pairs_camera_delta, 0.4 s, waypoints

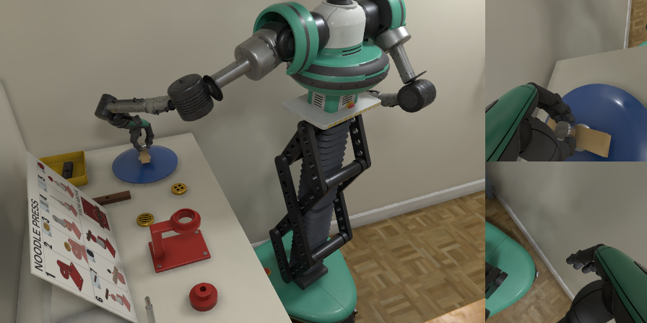R 345 -94 1673, 26 93 27, -59 -6 80, 96, tips 15 -12 123, 21 106 124, 4 106 125, -13 107 122, -28 104 102. L -343 -51 1352, 0 82 58, -50 50 -71, 19, tips 12 -32 122, 23 -63 124, 5 -68 125, -10 -43 56, -22 -42 51. Base. Camera 1711, 1 -81 -58

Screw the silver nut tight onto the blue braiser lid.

R: position x=+0 y=+0 z=-1 | L: position x=-3 y=-7 z=+3 rotation rx=+0.2 ry=+40.1 rz=+29.0 grip=-17 thumb thumb_x=+5 thumb_y=-20 thumb_z=-7 index index_x=+0 index_y=+8 index_z=-3 middle middle_x=+1 middle_y=+17 middle_z=-7 ring ring_x=+0 ring_y=+0 ring_z=+0 little little_x=+0 little_y=+0 little_z=+1 | base forward=+0 left=+0 turn_left=+0.1
